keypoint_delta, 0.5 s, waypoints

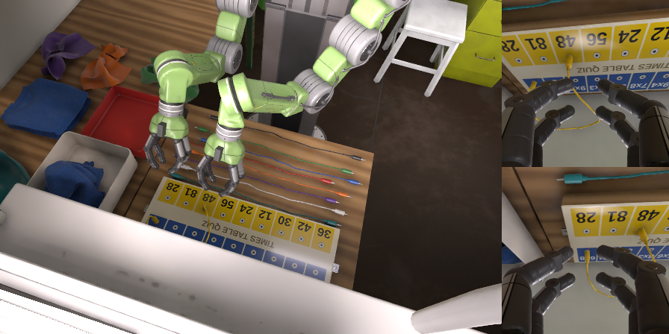R -209 790 440, -17 84 -51, 95 0 -31, 26, tips 18 -21 147, 18 21 147, -18 21 146, -18 -21 146. L -69 776 372, -20 88 -43, 91 0 -41, 26, tips 18 21 147, 18 -21 147, -18 -21 147, -18 21 146. Base. Camera 942, 2 88 48, 100 -2 0

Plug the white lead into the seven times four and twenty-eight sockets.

R496506491496500503504500501t500500500i500500500m500500500r500501500 L496506489504500500496500504t500500500i500500500m500500500r500500500 B495500500
